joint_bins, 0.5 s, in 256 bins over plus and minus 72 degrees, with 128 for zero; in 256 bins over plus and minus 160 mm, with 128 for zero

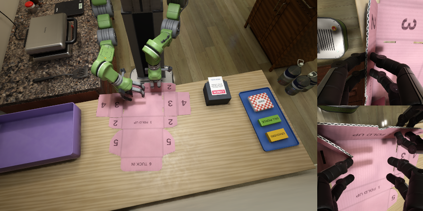R joints -7 -4 60 60 153 140 54, 519 -34 76, 1 44 -90, 0 90 44, 64, tips 18 -39 146, 18 41 146, -18 41 146, -18 -41 146. L joints -20 -21 64 77 115 151 -44, 451 73 53, 11 0 -99, 99 -1 11, 0, tips 18 5 145, 18 -7 146, -18 -8 146, -18 4 146. Torso joints 713. Base. Camera 987 108 897, -43 -3 -90, 3 100 -4

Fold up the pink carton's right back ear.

134 137 122 126 131 116 124 133 128 126 128 128 128 128 128 128 128 128 128 128 128 128 128 128 128 128 128 1 128 128 128 128 128 128 128 129 127 128 129 129 128 128 128 128
